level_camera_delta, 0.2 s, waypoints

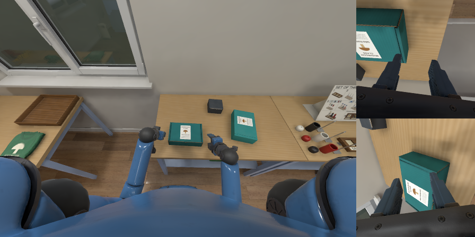R 202 691 320, -11 71 70, 11 71 -70, 50. L -118 691 362, 11 87 49, -97 -1 23, 50. Base. Head 0 55. Camera 861, 0 82 57, 100 0 0

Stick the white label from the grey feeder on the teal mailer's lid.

done
